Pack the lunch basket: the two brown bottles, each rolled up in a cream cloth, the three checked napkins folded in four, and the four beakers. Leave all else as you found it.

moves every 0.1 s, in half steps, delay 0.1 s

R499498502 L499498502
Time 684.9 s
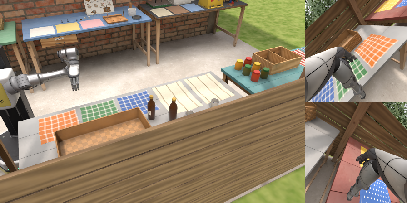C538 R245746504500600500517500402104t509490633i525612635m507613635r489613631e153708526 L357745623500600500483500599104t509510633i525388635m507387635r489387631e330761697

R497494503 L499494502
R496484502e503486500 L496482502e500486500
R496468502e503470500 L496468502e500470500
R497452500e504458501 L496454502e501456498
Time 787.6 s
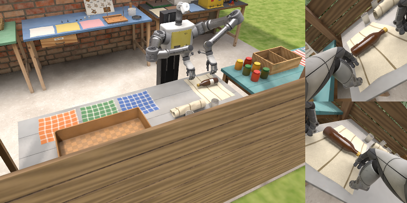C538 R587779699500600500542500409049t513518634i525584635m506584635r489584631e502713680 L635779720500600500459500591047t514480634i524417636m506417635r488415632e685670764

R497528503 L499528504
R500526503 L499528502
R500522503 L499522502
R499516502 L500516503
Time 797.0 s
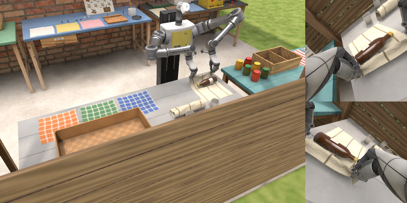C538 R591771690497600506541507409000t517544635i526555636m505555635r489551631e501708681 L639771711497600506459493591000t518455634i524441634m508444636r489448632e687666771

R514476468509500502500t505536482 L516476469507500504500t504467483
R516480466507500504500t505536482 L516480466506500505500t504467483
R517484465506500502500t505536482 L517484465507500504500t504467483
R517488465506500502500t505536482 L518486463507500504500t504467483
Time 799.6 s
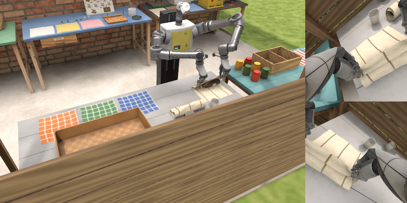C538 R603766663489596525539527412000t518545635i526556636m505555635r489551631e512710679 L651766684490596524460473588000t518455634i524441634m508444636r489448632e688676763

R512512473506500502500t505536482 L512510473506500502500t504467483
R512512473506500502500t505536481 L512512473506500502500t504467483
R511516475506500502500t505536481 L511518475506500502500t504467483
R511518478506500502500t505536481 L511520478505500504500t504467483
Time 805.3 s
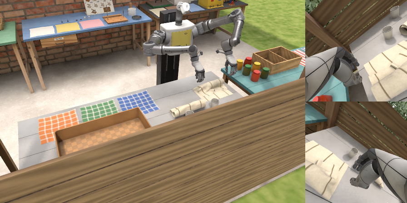C538 R595751649500600500541500409032t515526634i525575635m506575635r489576631e497701682 L661753674500600500459500591035t516464634i526409636m507415638r488421632e687668769

Lt513441468i502449473m498432474r493432476
Lt508467478i501476483m498458475r494454477
Li500492492m499484486
Lt501495495i500495494m500494493r499492491
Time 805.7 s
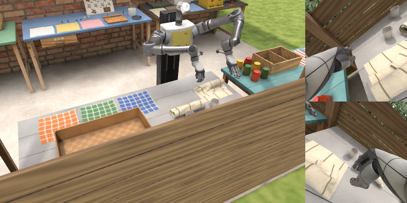C538 R595751649500600500541500409032t515526634i525575635m506575635r489576631e497701682 L661753674500600500459500591040t529400606i529350610m505338614r482350612e687668769

Lt501496495
L493498502497498503500m500498498
L482498500494496508500
L469498500488492514500r500499500
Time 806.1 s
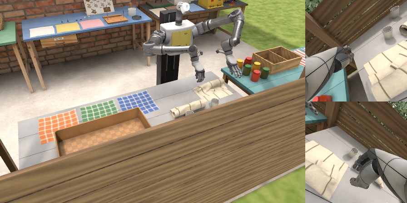C538 R595751649500600500541500409032t515526634i525575635m506575635r489576631e497701682 L660753673499600499458500591040t530396601i529345605m505334610r481344605e687668769

L455500501483488520500
L446500502481486523500
L442502503481486523500
L442502506481486523500
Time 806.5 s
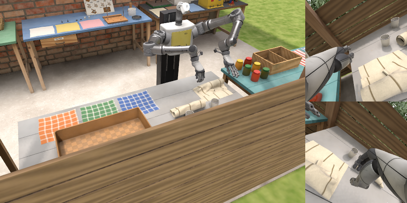C538 R595751649500600500541500409032t515526634i525575635m506575635r489576631e497701682 L650753673486598487450505587040t530396601i529345604m505334610r481343605e687667769

L444504508481486526500
L444506510481486526500
L443508512481486523500e494512482
L442510513481486523500e494518479
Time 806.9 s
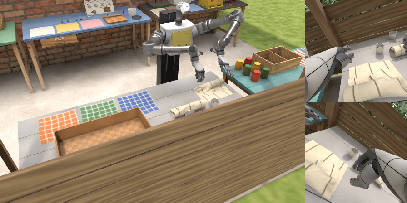C538 R595751649500600500541500409032t515526634i525575635m506575635r489576631e497701682 L638754673471591471441507580040t530396601i529345604m505334610r481343605e686668767

L442510513481486523500e499530476
L443512515481486523500e502538473
L445512516479486524500e500542469
L443518518479486524500
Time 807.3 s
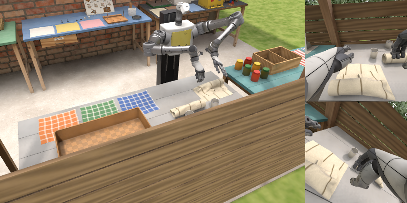C538 R595751649500600500541500409032t515526634i525575635m506575635r489576631e497701682 L626756675461581456432507573040t530396601i529345604m505334610r481343605e686675762

L443526518479486524500
L445540519482488524500
L447558523483488523500
L458564522486490517500
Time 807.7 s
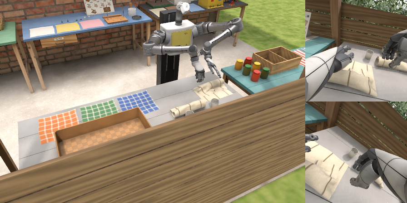C538 R595751649500600500541500409032t515526634i525575635m506575635r489576631e497701682 L614762678453567442425504566040t530396601i529345604m505334610r481343605e684689753

L476556519
L490536512e494534485
R500498503 L498516509e495512493
Le497502497
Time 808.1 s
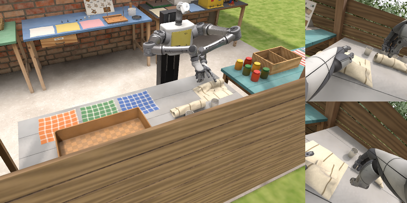C538 R595751649500600500541500409032t515526634i525575635m506575635r489576631e497701682 L609771681452561437422503563040t530396601i529345604m505334610r481343605e683698749

L500498503500500500500
hold
hold
L500500503
L500502503
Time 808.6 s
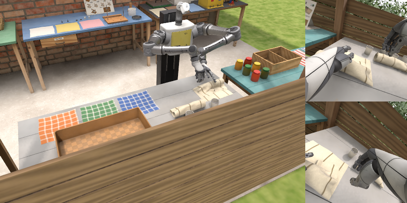C538 R595751649500600500541500409032t515526634i525575635m506575635r489576631e497701682 L609772681452561437422503563040t530396601i529345604m505334610r481343605e683698748

L500504503
L500504503
hold
L499502504
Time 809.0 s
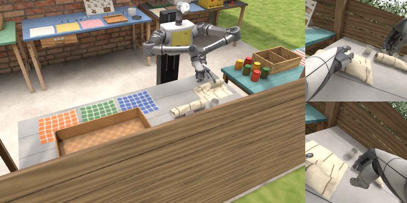C538 R595751649500600500541500409032t515526634i525575635m506575635r489576631e497701682 L609773681452561437422503563040t530396601i529345604m505334610r481343605e682699748

L499504504
L500504503
L503504497
L505504494r498501501
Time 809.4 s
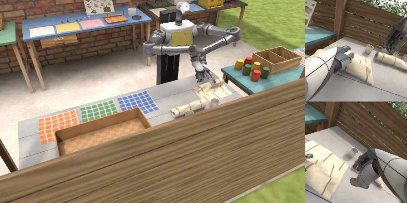C538 R595751649500600500541500409032t515526634i525575635m506575635r489576631e497701682 L609773681452561437422504563040t530396601i529345604m505334610r483343604e682700748

L508504488
L507504485r497502502
L509504484
L507506485
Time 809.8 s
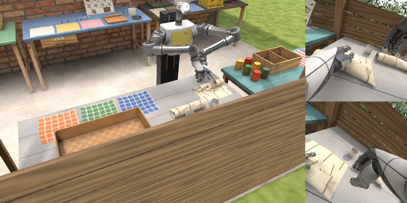C538 R595751649500600500541500409032t515526634i525575635m506575635r489576631e497701682 L611774678452562437422504563040t530396601i529345604m505334610r483343604e683700748

L507506485r496502502
L507506485
L509506484
L509506484r495503503
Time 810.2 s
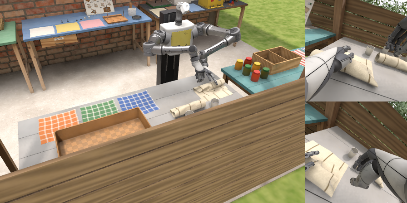C538 R595751649500600500541500409032t515526634i525575635m506575635r489576631e497701682 L612775674453562437422505563040t530396601i529345604m505334610r482343604e683701748

L509506484
L507506485
L507506485
L507506485
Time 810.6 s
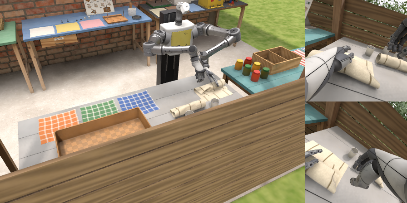C538 R595751649500600500541500409032t515526634i525575635m506575635r489576631e497701682 L614776670453562437422505563040t530396601i529345604m505334610r481343605e683702748

L507506485
L507508485r496503503
L507508485
L507506485r496502503
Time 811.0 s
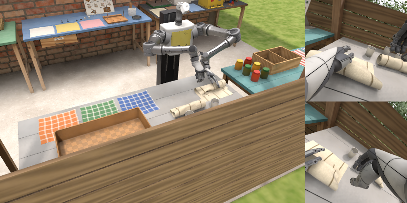C538 R595751649500600500541500409032t515526634i525575635m506575635r489576631e497701682 L616777667453562437422505563040t530396601i529345604m505334610r481344605e683702748

L509508484
L507508482
L506510484r496503503
L506508484r496502502
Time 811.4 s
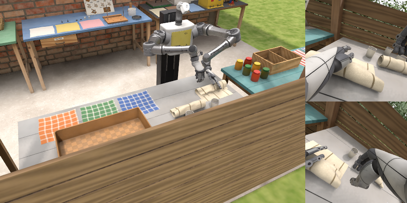C538 R595751649500600500541500409032t515526634i525575635m506575635r489576631e497701682 L618778663454562437422505563040t530396601i529345604m505334610r481343605e683703748

L506508484r496502502
L507508482r496503503
L506508484
L506508484
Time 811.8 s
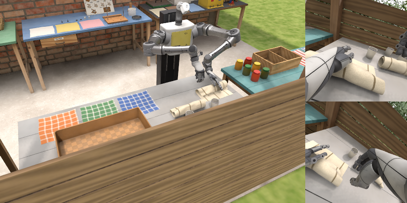C538 R595751649500600500541500409032t515526634i525575635m506575635r489576631e497701682 L619778659453563437422505563040t530396601i529345604m505334610r480344606e683703747

L507508485r497502502
L507508485r498502502
L506510484
L506510484r499501501
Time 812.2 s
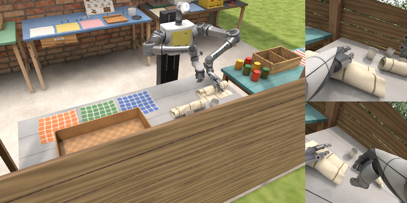C538 R595751649500600500541500409032t515526634i525575635m506575635r489576631e497701682 L621779655453563438422505563040t530396601i529345604m505334610r479345607e682704747

L506508484
L506508484
L506508484r499500500
L507508485
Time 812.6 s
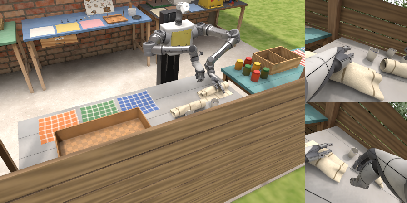C538 R595751649500600500541500409032t515526634i525575635m506575635r489576631e497701682 L623780651453563438423505563040t530396601i529345604m505334610r480345606e682705746

L507506485r500499500
L506506484
L504508485
L505508488r501503503
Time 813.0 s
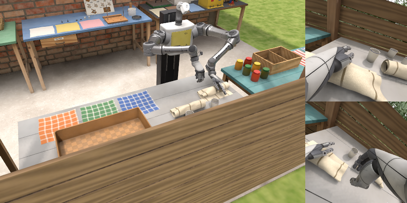C538 R595751649500600500541500409032t515526634i525575635m506575635r489576631e497701682 L624780648453563438423504563040t530396601i529345604m505334610r480343606e681705746

L503506490r501504503
Lr500499498
Lr500497496
L499504502
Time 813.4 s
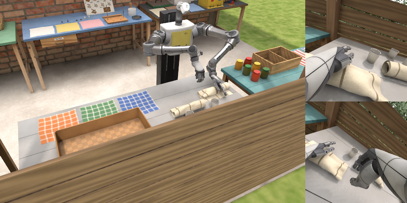C538 R595751649500600500541500409032t515526634i525575635m506575635r489576631e497701682 L625781646453563438422504563040t530396601i529345604m505334610r480344606e681706745

Lr500498498
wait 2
L501494498496500507500r501500500
L501482496495500509500r501501501
L501466498
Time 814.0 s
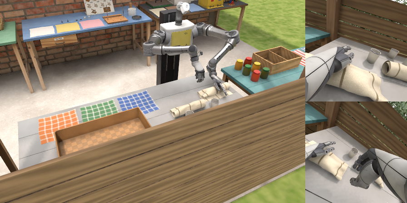C538 R595751649500600500541500409032t515526634i525575635m506575635r489576631e497701682 L625780646452562438422503563040t530396601i529345604m505334610r481342604e681706746

L500454506496500505500r500501501
L496454520497500503500
L489462532
L485470540
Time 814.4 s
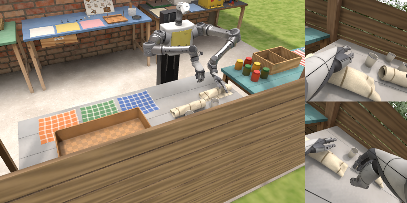C538 R595751649500600500541500409032t515526634i525575635m506575635r489576631e497701682 L625772648451559437422502563040t530396601i529345604m505334610r481344605e684701749

L484478544e505480510
L483486548
L481490547
L483492538
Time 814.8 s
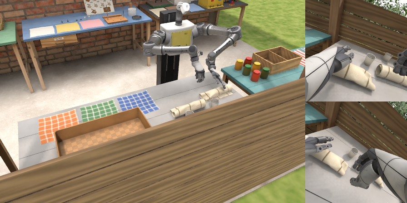C538 R595751649500600500541500409032t515526634i525575635m506575635r489576631e497701682 L622768657451559436422502563040t530396601i529345604m505334610r481344605e685697751

L490496528
L496498515
hold
hold
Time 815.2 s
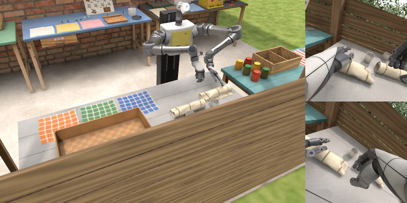C538 R595751649500600500541500409032t515526634i525575635m506575635r489576631e497701682 L620767661451559436422502563040t530396601i529345604m505334610r481344605e686697752

L506502490501500498500
L512506479503500497500
L510516485503500497500
L504524498
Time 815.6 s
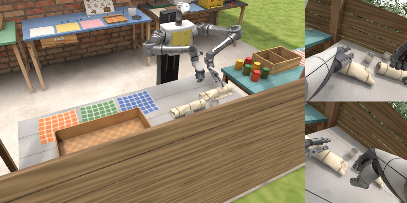C538 R595751649500600500541500409032t515526634i525575635m506575635r489576631e497701682 L621768658451561437422502563040t530396601i529345604m505334610r481344605e685698751

L499518504
L499506504
hold
hold
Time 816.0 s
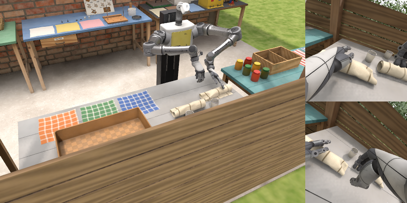C538 R595751649500600500541500409032t515526634i525575635m506575635r489576631e497701682 L621772658451561437422503563040t530396601i529345604m505334610r481344605e685700750

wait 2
L500500503
hold
L499502504
L499502504
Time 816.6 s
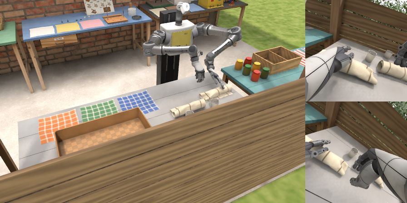C538 R595751649500600500541500409032t515526634i525575635m506575635r489576631e497701682 L621772658451561437422503563040t530396601i529345604m505334610r481344605e685700750

L499504504
hold
L500504503
L500502503500500500500r498501501
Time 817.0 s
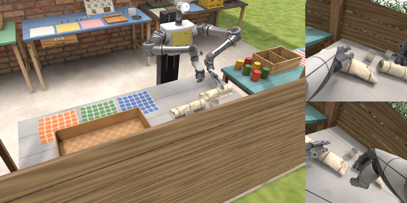C538 R595751649500600500541500409032t515526634i525575635m506575635r489576631e497701682 L621773659452561437422503563040t530396601i529345604m505334610r483343604e685701750

L502502501r497501502
L501500498
L504502493r496502503
L506504490r496502502
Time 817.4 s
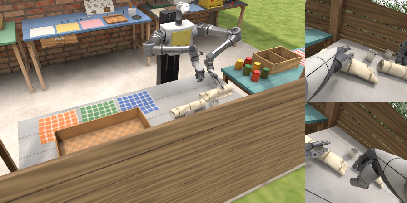C538 R595751649500600500541500409032t515526634i525575635m506575635r489576631e497701682 L621773658452561437422504563040t530396601i529345604m505334610r483342604e685701750

L507504485r496501501
L507506485r495501501
L506508484r494501500
L507506485r494501500
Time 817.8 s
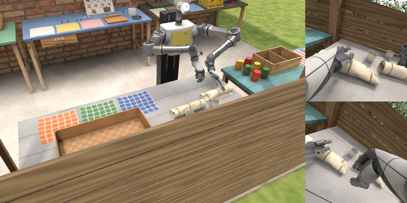C538 R595751649500600500541500409032t515526634i525575635m506575635r489576631e497701682 L623774654453562437422505563040t530396601i529345604m505334610r483342604e684702749

L506506487
L506506487r493502500
L504508485r493501499
L504508485r493501498
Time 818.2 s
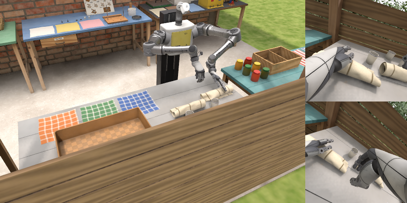C538 R595751649500600500541500409032t515526634i525575635m506575635r489576631e497701682 L625775651453562437422505563040t530396601i529345604m505334610r482343605e684702749

L504506485r493500497
L507506485r493500497
L510504485r495501499
L512504486r497503502
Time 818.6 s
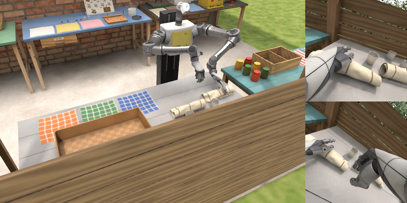C538 R595751649500600500541500409032t515526634i525575635m506575635r489576631e497701682 L626776648452562438423504563040t530396601i529345604m505334610r478342601e683703748

L510506488
L509506486r499502503
L507506485r499502503
L507504485r499501503
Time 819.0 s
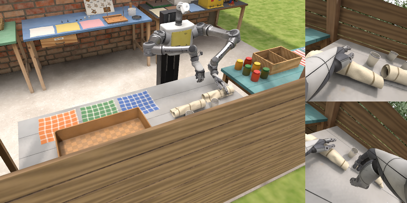C538 R595751649500600500541500409032t515526634i525575635m506575635r489576631e497701682 L628777644452562437422504563040t530396601i529345604m505334610r479344603e682704747

L507506485r500503504
L506508487r500503505
L506508487r499503504
L504506485r498502504
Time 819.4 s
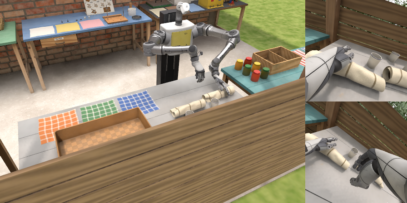C538 R595751649500600500541500409032t515526634i525575635m506575635r489576631e497701682 L629777641453562438422504563040t530396601i529345604m505334610r482344605e681705746

L506506484r497502503
L504508485
L503508490
L502506491
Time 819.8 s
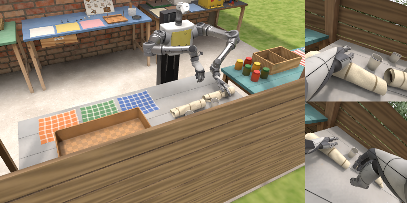C538 R595751649500600500541500409032t515526634i525575635m506575635r489576631e497701682 L631778638453562438422505563040t530396601i529345604m505334610r482344605e680706745

hold
Lr496502502
L499504502
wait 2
L497500500
L498496499499500507500
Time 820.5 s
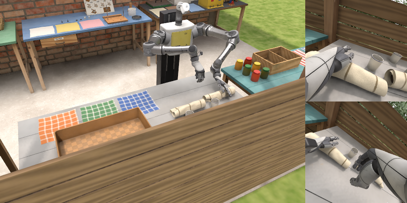C538 R595751649500600500541500409032t515526634i525575635m506575635r489576631e497701682 L631778637453562438423505563040t530396601i529345604m505334610r481344606e680706745

L500492500r498501501
L501490498498500506500
L501488498498500506500
L501488498r501499500
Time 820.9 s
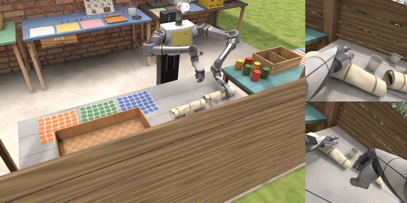C538 R595751649500600500541500409032t515526634i525575635m506575635r489576631e497701682 L631776636451561438423503563040t530396601i529345604m505334610r478345607e680706745

L502490501r502499499
Lr502499499
hold
hold
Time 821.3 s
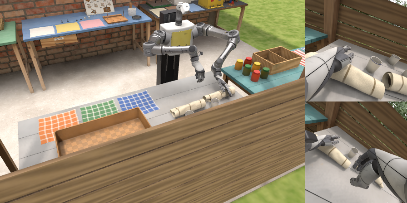C538 R595751649500600500541500409032t515526634i525575635m506575635r489576631e497701682 L631775636450560437422502563040t530396601i529345604m505334610r480344605e681705746

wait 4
L502498504
hold
L500498503
hold
R497498497t499496500i500504500m500504500r500504500 L502486504
R493498486t499493500i500508500m500508500r500507500 L507466511500498500500
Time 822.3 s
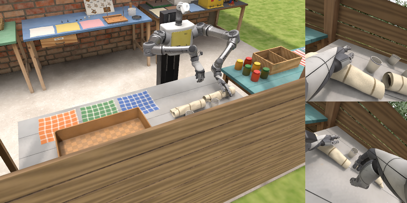C538 R595751649500600500541500409032t515526634i525575635m506575635r489576631e497701682 L632775636450560437422502563040t530396601i529345604m505334610r480344605e681705746

R488498474t498490500i500510500m500510501r500510500 L516444519502500494500
R484500463t498489500i500511500m500511501r500511500 L529430525507502485500
R481502458t498489500i500511500m500511500r500511500 L536432525512506479500e495410522
R478502455t498489500i500511500m500511500r500511500 L532446521518510476500
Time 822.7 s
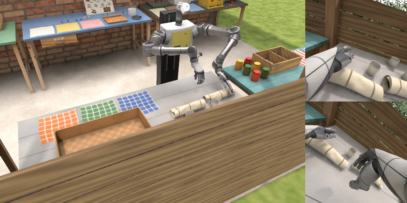C538 R592752643500600500541500409057t513514634i525587635m507587636r489588632e495702683 L636764640454565439423505563040t530396601i529345604m505334610r480344605e682691751

R479500454t498489500i500511500m500511500r500510500 L527460515519514474500
R479500454t498489500i500510500m500511500r500510500 L522470511519514474500
R479500454t498490500i500510500m500511500r500511500 L521476510521514476500
R478500455t498490500i500507501m500510500r500511500 L516482509522514474500
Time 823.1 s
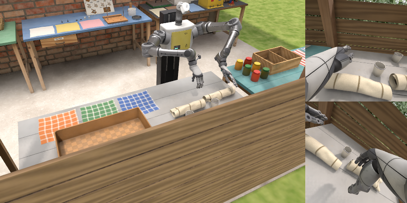C538 R588752633500600501541500409085t510500634i525601636m507602636r489602632e494704683 L642757643462579452430509571040t530396601i529345604m505334610r481344605e678678753

R479500456t499491499i500506501m500509500r500509500 L512484508521516476500
R481500455i500506499r500506500 L509486505521516476500
R481500455 L510488503522516477500
R481500455 L509492505522514477500
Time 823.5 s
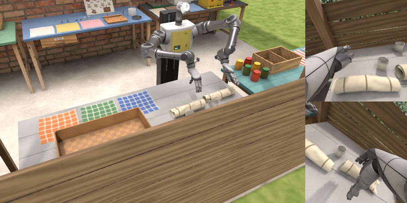C538 R584753623500600501541500409104t509490633i525610636m507612636r489613632e493706683 L645755644473591469440509579040t530396601i529345604m505334610r481344605e675674752

R479502456499500502500 L506494505522516477500
R479502456 L505494504522516477500
R481500455 L503494503522516477500
R481500455 L503496503519516477500
